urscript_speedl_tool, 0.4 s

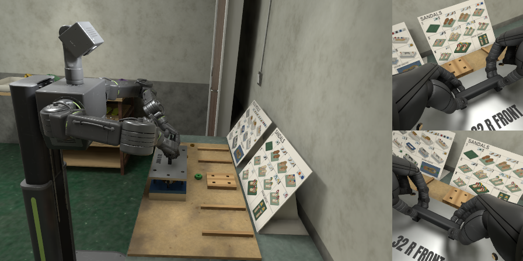R -79 555 1120, -1 91 42, 100 0 2, 11, tips 13 27 104, 19 51 105, 5 51 105, -9 36 47, -18 35 43. L -81 554 1201, 1 90 -43, -100 0 -2, 11, tips 13 -27 105, 20 -51 106, 5 -51 106, -9 -35 47, -18 -35 43. Base. Camera 714, 2 36 93, 100 -6 0

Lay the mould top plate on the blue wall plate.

speedl(in_tool([-0.017, 0.001, 0.026, 0.00, 0.00, 0.00]), a=5) # right
rq_move(255) # right
set_thumb([0.000, 0.000, 0.000]) # right
set_index([0.000, 0.000, 0.000]) # right
set_middle([0.000, 0.000, 0.000]) # right
set_ring([0.000, 0.000, 0.000]) # right
set_little([0.000, 0.000, 0.000]) # right
speedl(in_tool([-0.012, -0.001, 0.030, 0.02, 0.01, 0.01]), a=5) # left
rq_move(255) # left
set_thumb([0.000, 0.000, 0.000]) # left
set_index([0.000, 0.000, 0.000]) # left
set_middle([0.000, 0.000, 0.000]) # left
set_ring([0.000, 0.000, 0.000]) # left
set_little([0.000, 0.000, 0.000]) # left
set_base([0.000, 0.000, 0.000])
